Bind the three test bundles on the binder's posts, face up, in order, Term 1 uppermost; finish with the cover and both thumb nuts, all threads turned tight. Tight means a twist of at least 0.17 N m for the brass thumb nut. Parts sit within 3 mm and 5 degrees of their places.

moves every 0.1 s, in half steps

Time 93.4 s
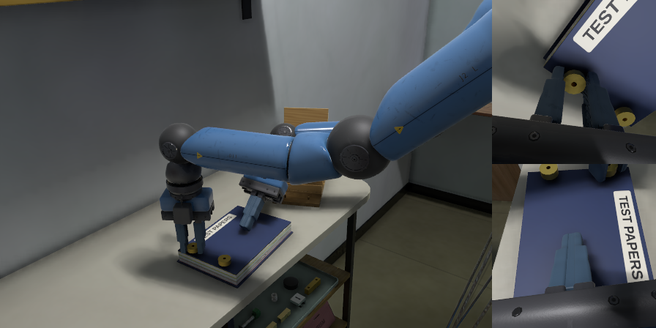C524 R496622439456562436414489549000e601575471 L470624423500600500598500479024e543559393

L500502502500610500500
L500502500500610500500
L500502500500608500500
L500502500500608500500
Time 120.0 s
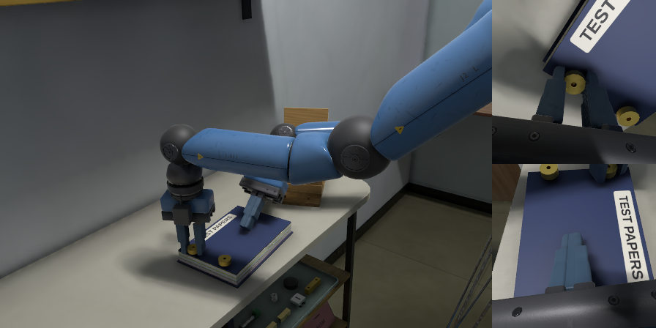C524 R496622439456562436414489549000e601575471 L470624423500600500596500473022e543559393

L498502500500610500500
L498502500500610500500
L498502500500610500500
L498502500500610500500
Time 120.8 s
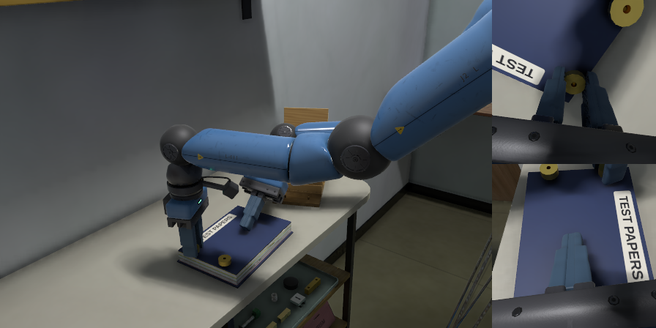C524 R496622439456563436414489549000e601575471 L470624423500600500463500407022e543559393

L498502500498610500500
L498502500498612500500
L498502500498612500500
L498502500498610500500
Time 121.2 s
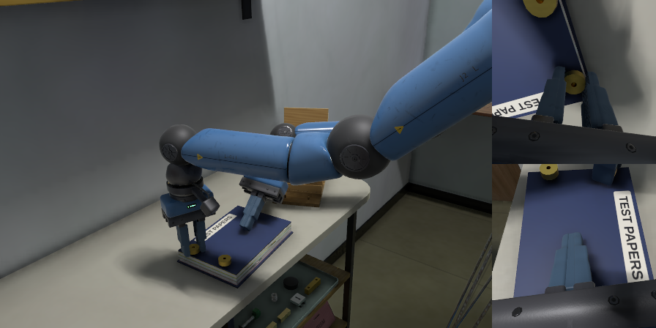C524 R496622439456562436414489549000e601575471 L470624423500600500406500465022e543559393

L498502500498610500500
L498502500500610500500
L498502500500612500500
L498502500500612500500
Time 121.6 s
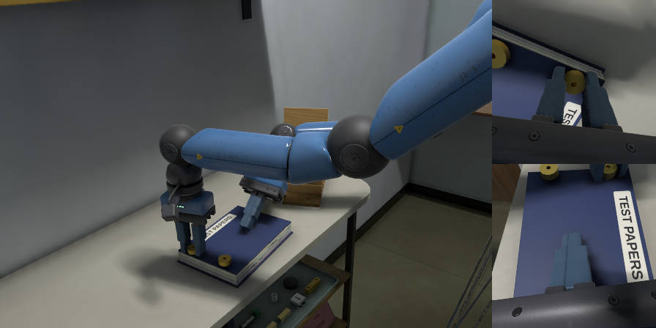C524 R496622439456562436414489549000e601575471 L470624423500600500411500546022e543558393

L498502500500610500500
L498502500500610500500
L500502500500612500500
L500502500500612500500
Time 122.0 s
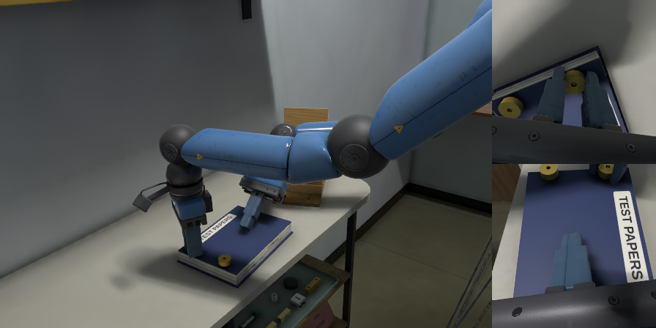C524 R496622439456562436414489549000e601575471 L470624423500600500475500597022e543558393

L500502500500604500510
L500502500500574500500
L500502500500540500500
R504512499502500498500 L498502500500516502500
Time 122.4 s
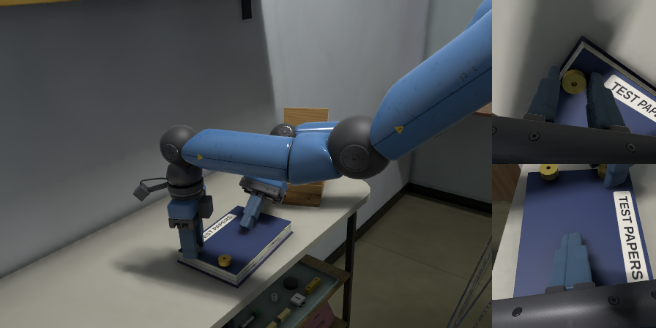C524 R496622439456562436414489549000e601575471 L470625423500600500521500598032e543559393

hold
L498500500500502500500
hold
hold
hold
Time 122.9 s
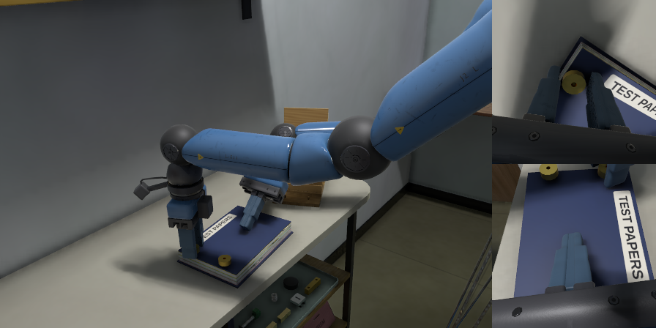C524 R496622439456562436414490550000e601575471 L470624423499600500522500597032e544559393

L500502500500454500500
L500502500500408500500
L498502500500394500500
L498500500500394500500
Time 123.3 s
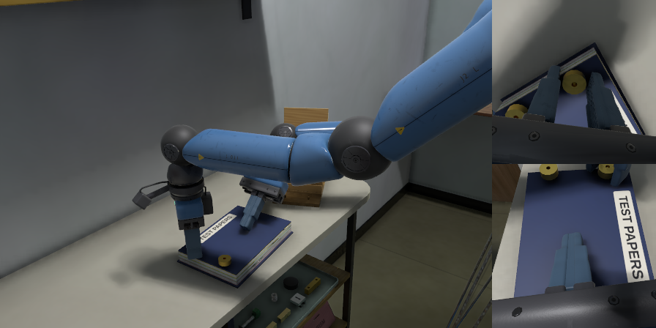C524 R496622439456562436414490550000e601575471 L470625423499600500469500595032e544559393

L498500500502394500500
L500502500502394500500
L500502500500394498500
L498500500500394498500
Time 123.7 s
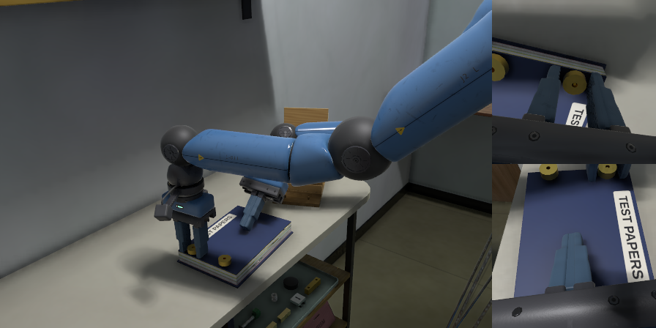C524 R496622439456562436414490550000e601575471 L470625423500600500410500543032e543559393

L498500500500394500500
L498500500500394500468
L498502500500392500500
L498502500500398500500
